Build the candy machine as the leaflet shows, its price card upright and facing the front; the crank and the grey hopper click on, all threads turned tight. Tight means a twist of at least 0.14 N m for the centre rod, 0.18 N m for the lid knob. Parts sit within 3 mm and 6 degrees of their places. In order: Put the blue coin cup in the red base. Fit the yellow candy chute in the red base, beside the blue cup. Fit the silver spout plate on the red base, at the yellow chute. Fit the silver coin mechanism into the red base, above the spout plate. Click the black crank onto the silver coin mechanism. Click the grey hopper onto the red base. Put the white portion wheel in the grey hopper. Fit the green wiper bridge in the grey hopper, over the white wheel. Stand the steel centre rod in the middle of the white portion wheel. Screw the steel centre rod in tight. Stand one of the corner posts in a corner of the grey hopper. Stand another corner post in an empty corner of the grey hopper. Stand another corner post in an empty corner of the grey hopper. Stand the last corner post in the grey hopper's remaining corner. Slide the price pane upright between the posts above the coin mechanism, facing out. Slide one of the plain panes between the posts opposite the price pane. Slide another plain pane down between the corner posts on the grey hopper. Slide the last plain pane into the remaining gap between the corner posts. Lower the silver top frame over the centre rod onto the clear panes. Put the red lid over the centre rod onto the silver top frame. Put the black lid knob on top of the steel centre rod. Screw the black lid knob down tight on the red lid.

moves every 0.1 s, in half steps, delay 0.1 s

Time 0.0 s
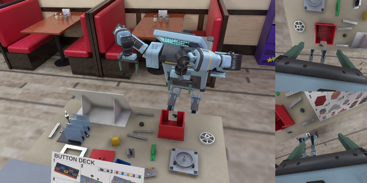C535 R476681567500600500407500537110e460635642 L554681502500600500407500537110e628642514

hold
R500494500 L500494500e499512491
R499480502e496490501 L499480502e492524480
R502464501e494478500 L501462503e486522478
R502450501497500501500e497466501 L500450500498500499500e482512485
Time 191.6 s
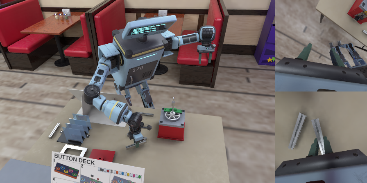C535 R487762468499600499541499409017e422681502 L616684593502599483401500490062e630663670

R501520503
R500514500
R498512499
R500510500
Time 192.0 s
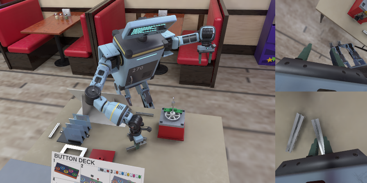C535 R487766469499600499541499409017e423683502 L616684593502599483401500490062e630663670

R500506500
R500504500
hold
hold
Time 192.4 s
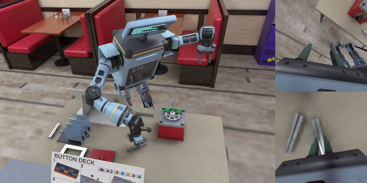C535 R487767469499600499541499409017e423684502 L616684593502599483401500490062e630663670

R500502500500500500518
hold
hold
hold
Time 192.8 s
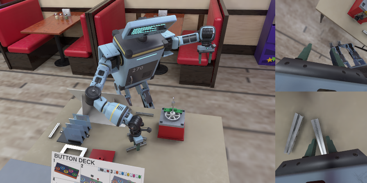C535 R487767468499600499541499409035e423684502 L616684593502599483401500490062e630663670

R499498502
R499492502
R500480500
R501470498e495480496
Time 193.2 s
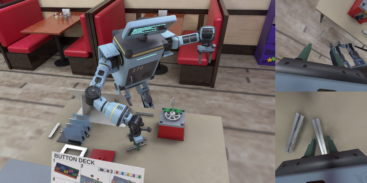C535 R487766469499600499541499409035e423684502 L616684593502599483401500490062e630663670

R501464498
R500460500
R500466500
R500476500
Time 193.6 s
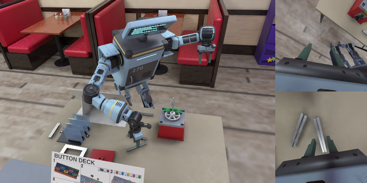C535 R487758469499600498541499409035e421680502 L616684593502599483401500490062e630663670

R500488500
R500494500
hold
hold
hold
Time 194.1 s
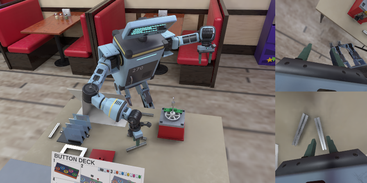C535 R487756469499600499541499409035e420679502 L616684593502599483401500490062e630663670

R502490501503508499500
R502480501503518497503
R502464501504532493500
R504450501508544490500
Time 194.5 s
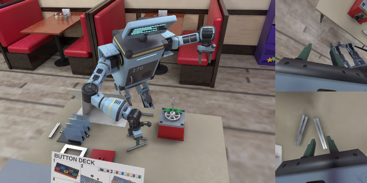C535 R487753469501600500533500405038e420678502 L616684593502599483401500490062e630663670

R504436501511556487500
R503428503513566486500e473472506
R503422503515568486500
R504422501519568487500
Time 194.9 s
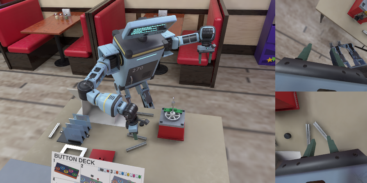C535 R488739469512599505489507401038e415674503 L616684593502599483401500490062e630663670

R498430499521568488500
R491438495523568489500
R478452490527568490500
R463466483529566491503
